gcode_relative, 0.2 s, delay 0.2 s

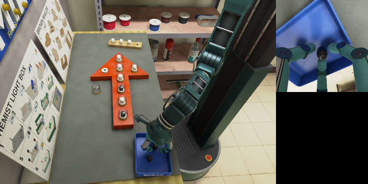R 462 258 39, 0 0 -100, -99 -16 0, 29, tips 0 -23 153, 20 11 152, -19 11 152. Base. Camera 678 545 751, -26 -60 -76, -94 33 6

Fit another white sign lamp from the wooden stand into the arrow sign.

G91 G1 X-0.4 Y-1.5 Z22.6 A0.0 B0.0 C0.0 S29.3
